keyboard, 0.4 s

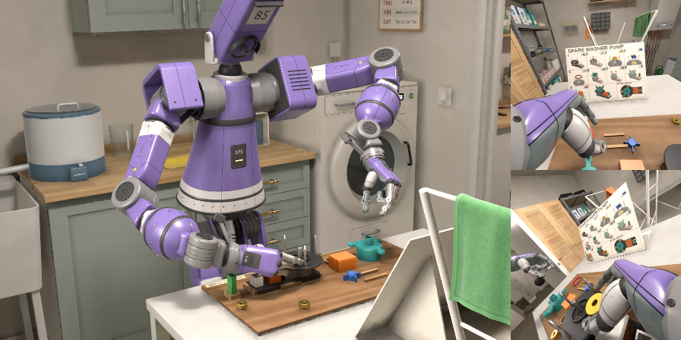R 60 582 1442, 60 36 72, 77 0 -64, 38, tips 15 10 125, 15 83 126, 6 44 74, -10 40 66. L 290 498 1548, -33 88 -33, -71 0 70, 19, tips 15 -23 124, 15 -70 125, 6 -44 74, -10 -40 66. Base. Camera 665, -1 24 97, 100 3 0

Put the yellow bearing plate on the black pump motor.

R> f4 L> x1
